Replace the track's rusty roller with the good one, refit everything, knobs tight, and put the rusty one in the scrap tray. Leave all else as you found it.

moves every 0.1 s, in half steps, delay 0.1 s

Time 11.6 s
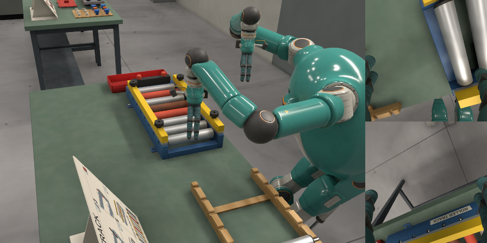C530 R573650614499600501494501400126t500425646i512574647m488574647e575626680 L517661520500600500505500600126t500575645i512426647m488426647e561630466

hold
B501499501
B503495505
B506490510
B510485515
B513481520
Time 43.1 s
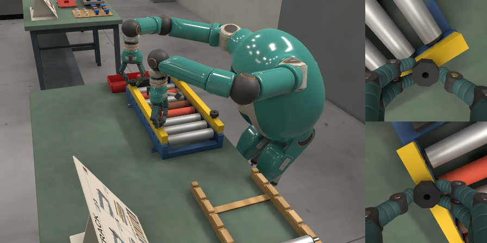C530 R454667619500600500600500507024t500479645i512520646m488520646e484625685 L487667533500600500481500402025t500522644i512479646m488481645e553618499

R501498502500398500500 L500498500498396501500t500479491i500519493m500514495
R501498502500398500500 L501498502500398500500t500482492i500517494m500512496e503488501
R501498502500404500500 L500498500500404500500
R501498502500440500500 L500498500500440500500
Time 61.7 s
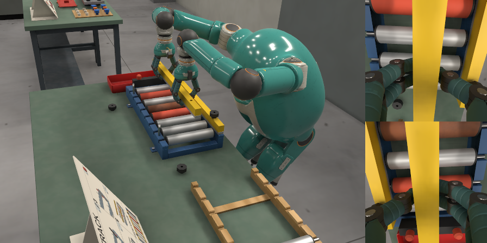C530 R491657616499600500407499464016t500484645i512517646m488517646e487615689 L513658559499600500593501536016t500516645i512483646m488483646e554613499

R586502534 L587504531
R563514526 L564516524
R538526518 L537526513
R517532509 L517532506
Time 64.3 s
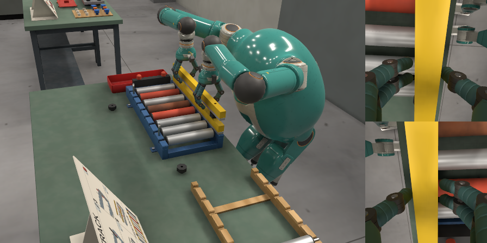C530 R511665624500600500407500463037t500472646i512526647m488526647e488616694 L533666567500600500593500537037t500528645i512474647m488474646e556615497

R499452498500498500500m500502500 L500460500
R492430491500488500500 L499432498i500499500
R485422478500474500500 L499414494498500501500
R472450454500446500500 L495428464494504501500
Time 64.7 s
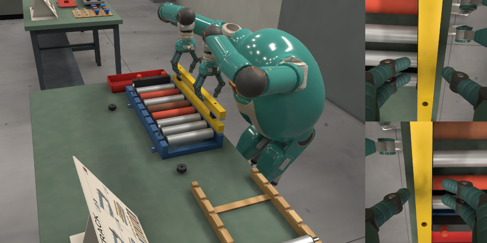C530 R510653623500600500409500458041t500470646i512529647m488529647e489612693 L533654567500600500593500536041t500530645i512472647m488471646e557611497

R458486434500420500500e483498438 L491454431488508502500e547466478
R452504424500408500500e487498436 L488478410486508503500e561472470
R452506424498406501500e492494438 L490492405483510503500e564476471
R452512424498404501500e490504434 L491498402481510504500e561484475
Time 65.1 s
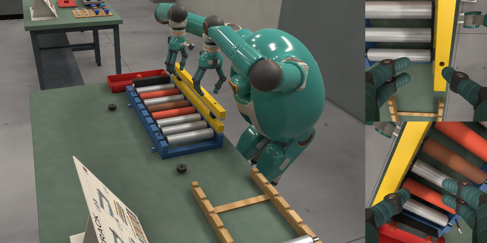C530 R501649609501600500449501414041t500470646i512529647m488529647e486611681 L531645551498600491595505531041t500530645i512471647m488471646e566604494

R455520429498406501500e494502441 L489496403481510504500e556498473
R462548441498412501500e494516453 L488496401483510503500e550510474
R471574457499424503500e491538468 L489498403483510503500e547510478
R485592478498444501500e489552485 L490498405481510504500e545508482
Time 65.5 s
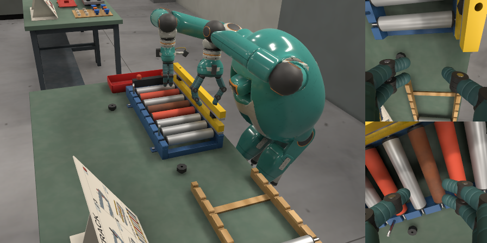C530 R492656594501600500514500401041t500470646i512529647m488529647e484612668 L528645529494598479597510523041t500530645i512471647m488471646e578603488

R496596493498464501500 L489498407481510504500e542506485
R502578499498482501500 L491498427485508502500e533506489
R503554501 L495498450491506500500
R501528502 L497500474
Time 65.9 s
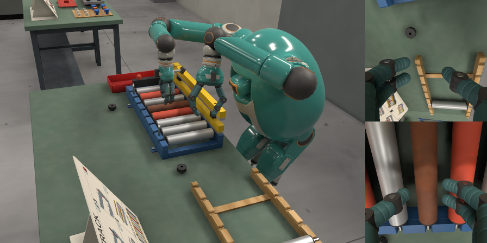C530 R491674592500600500537500407041t500470646i512529647m488529647e483623666 L526644511491595469598514515041t500530645i512471647m488471646e588605484

L500500491497500499500
R500500500
L500500500498500501500
L498500501
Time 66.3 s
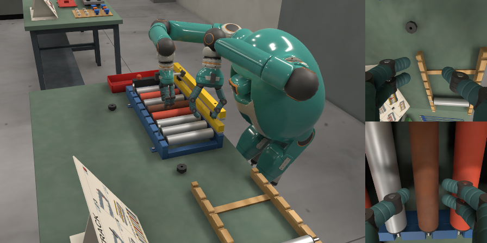C530 R491677593500600500536500407041t500470646i512529647m488529647e482625666 L526644509491594467598514514041t500530645i512471647m488471646e589605483

R500502500
R497512499
R497524499
R497530499
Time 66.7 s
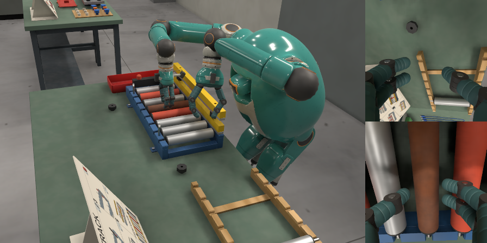C530 R490679592500600500536500407041t500470646i512529647m488529647e482626666 L526644509491594467598514514041t500530645i512471647m488471646e589605484

R500528500
R500516500
hold
R502504499
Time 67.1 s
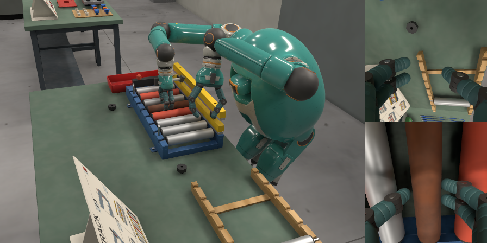C530 R490683592500600499536500407039t500471646i512527646m488527647e482628667 L526644509491594467598515514041t500530645i512471647m488471646e589605484

Ri500502500
Rt500504500i500501500m500501500
Rt500505500
Rt500505500
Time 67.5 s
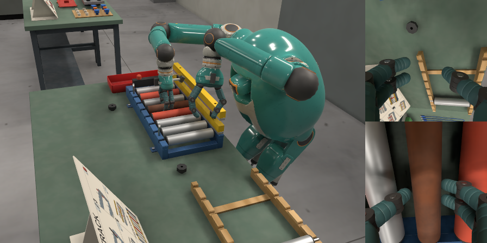C530 R490683592500600499536499407037t500473646i512527646m488527646e482628667 L526644509491594467598514514041t500530645i512471647m488471646e589605484

Rt500502500m500501500
Rt500511496i500492498m500491498
Rt500523491i500483495m500482495
Rt500531485i500476492m500476492
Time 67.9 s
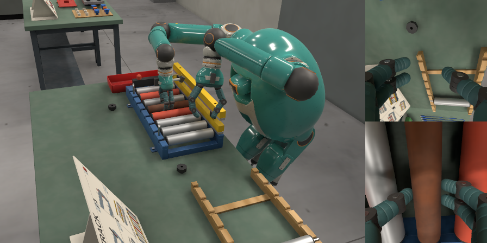C530 R490683592500600499536499407032t500476645i512525646m488525646e482628667 L526644509491594467598514514041t500530645i512471647m488471646e589605484

hold
Rt500531486i500477492m500476492
Rt500530486
hold
R502500499501500502500 Lt500504500i500496500m500496500
R502490499496500509500 Lt500513500i500487500m500487500
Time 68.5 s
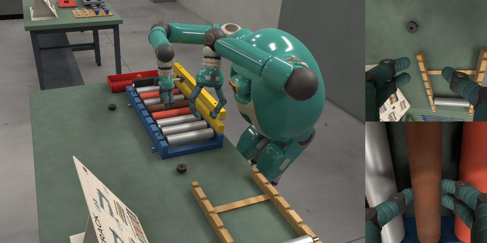C530 R490683592500600500536500407031t500477645i512525646m488525646e482628667 L526644509491594467598514514041t500530645i512471647m488471646e589605484

R504478500492500518500 Lt500520500i500480500m500480500
R499470498491500521500 Lt500525500i500475500m500475500
R494472497493500520500 Lt500526500i500474500m500473500
R479478491 Lt500524500i500477500m500477500
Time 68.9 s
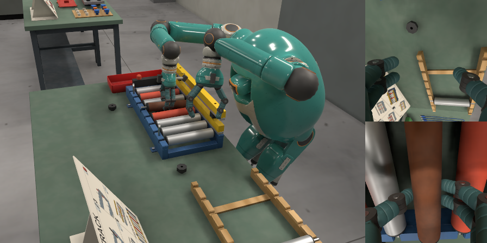C530 R490680592489599495536500407031t500477645i512525646m488525646e482626668 L526644509491594467598514514080t500549646i512452647m488452647e589605484

R468482488 Lt500515500
R467470486501500497500 Li500490499m500491499
R471450489502500495500 Lt500505499
R473420497504500491500 Lt500502500
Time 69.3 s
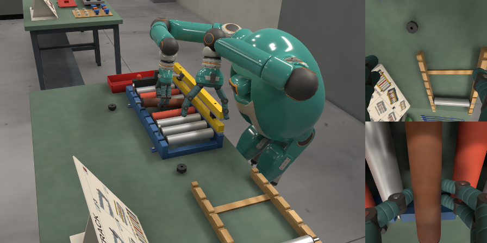C530 R484675590485599494536500407031t500477645i512525646m488525646e482623667 L526644509491594467598514514126t500573646i512428647m488428647e589605484

R469404511507500487500e508450498
R462422547505500488500
R456456585502500492500
R454486609502500496500 L501500502t500500499
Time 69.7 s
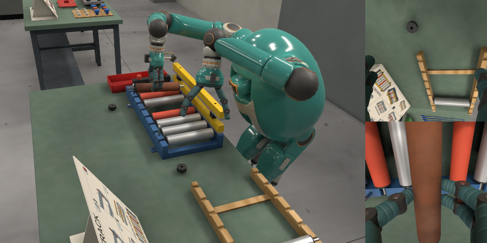C530 R478657594493600497537500407031t500477645i512525646m488525646e484615669 L526644509491594467598515514126t500575646i512425646m488426646e589605484

R456496612502500496500
R457502611
R456502610501500497500e528500590
R456502612501500497500e533496587
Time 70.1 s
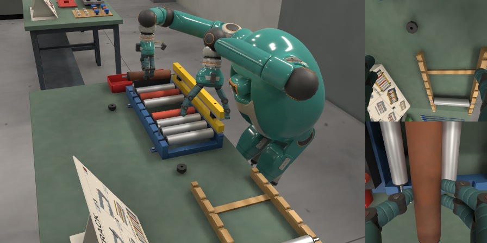C530 R467656621496600498537499407031t500477645i512525646m488525646e489616694 L526644509491594467598515514126t500575645i512425646m488426646e589605483

R456502612502500496500e535498579
R457502611e537496569
R458502609502500496500
R457504611
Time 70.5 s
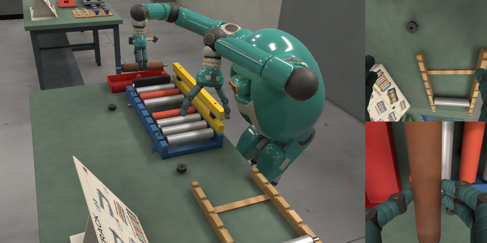C530 R459657642498600498537499407031t500477645i512525646m488525646e495615707 L526644509491594467598515514126t500575645i512425646m488426646e589605484

R460510608
R470532602502500499500i500476492m500475491
R482554586502500496500
R496562555
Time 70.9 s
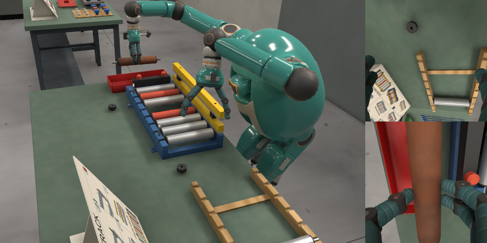C530 R450662669501600499537499407031t500477645i512525646m488525646e504617720 L526644509491594467598515514126t500575645i512425646m488426646e589605483

R507554524
R507530508
R503508501
hold
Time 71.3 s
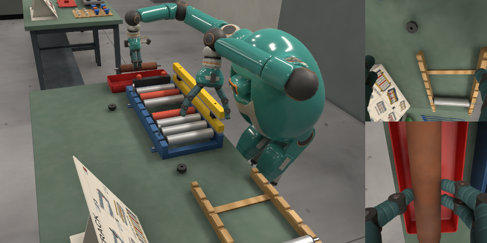C530 R451672674501600499537499407031t500477645i512525646m488525646e506618723 L526644509491594467598514514126t500575645i512425646m488426646e589605483

hold
R508520493501500502500
R513544490501502502500
R510560494e501504502
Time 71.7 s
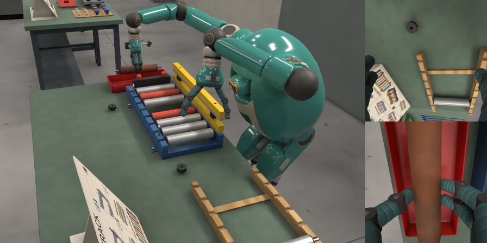C530 R452676673500600500536500407031t500477645i512525646m488525646e506618723 L526644509491594467598514514126t500575645i512425646m488426646e589605483

R505564497e498510501
R502552499e498512501
R502534499499500498500
R502514499
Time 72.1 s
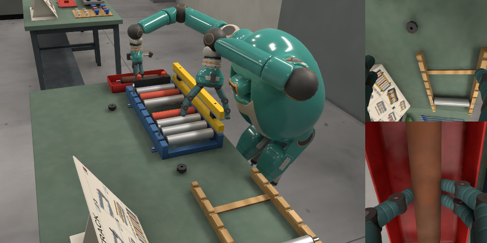C530 R453689672501600500536500407031t500477645i512525646m488525646e506621723 L526644509491594467598514514126t500575645i512425646m488426646e589605484

R500504500
hold
hold
R500500500500498500500t500522491i500482494m500481493
Rt500508498i500494499m500493499
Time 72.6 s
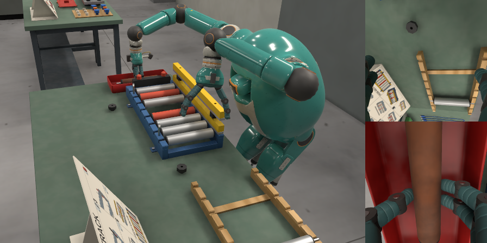C530 R452689672501600500536499407031t500477645i512525646m488525646e506621723 L526644509491594467598514514126t500575645i512425646m488426646e589605483

R500498500t500499500i500501500m500501500
Rt500498500i500502500m500502500
Rt500497500i500503500m500503500
Rt500497500i500504500m500504500
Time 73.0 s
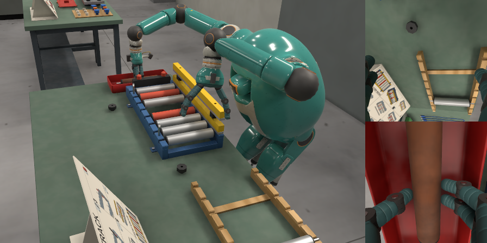C530 R452689672501600500536499407037t500474645i512528646m488527647e506621723 L526644509491594467598514514126t500575645i512425646m488426646e589605483

Rt500490500i500509500m500509500
R500496500500502500500i500507500m500507500
R500476500t500493500m500505500
R500450500501502502500
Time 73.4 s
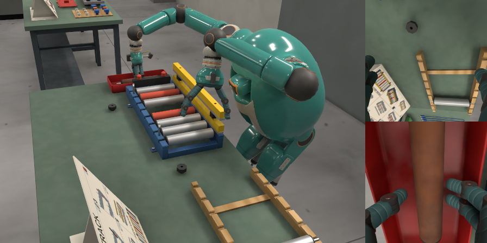C530 R452687672501600499536499407053t500465645i512535646m488535647e506620723 L526644509491594467598514514126t500575645i512425646m488426646e589605483

R500422500501510502500
R499400498501522502500
R502390499500536500500
R511392496500550500500
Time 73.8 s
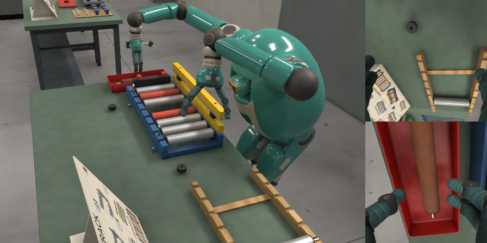C530 R453670672500600500525500403055t500464645i512535646m488536647e507617723 L526644509491594467598514514126t500575645i512425646m488426646e589605483

R534408488500568500500
R557426479502584499500
R574450472502592499500
R584466469500596500500e521480513
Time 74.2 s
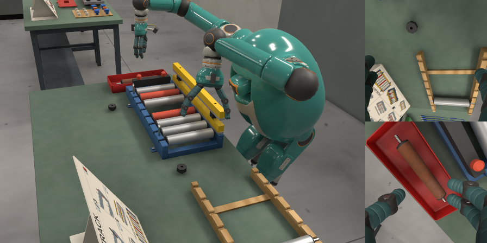C530 R462651669499600500471500404055t500464645i512535646m488536647e508612723 L526644509491594467598514514126t500575645i512425646m488426646e589605484

R588478469500596500500e525478516
R586482470499592498500e519486512
R575486474499578498500
R555490480499560498500
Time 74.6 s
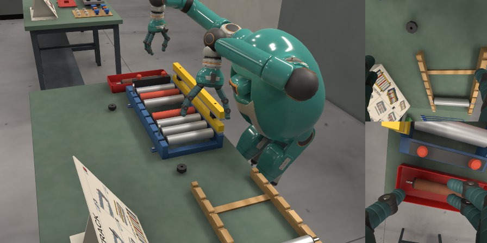C530 R482646662499600501413500450055t500464645i512535646m488536647e513608726 L526644509491594467598514514126t500575645i512425646m488426646e589605484

R530496488499534498500
hold
hold
hold
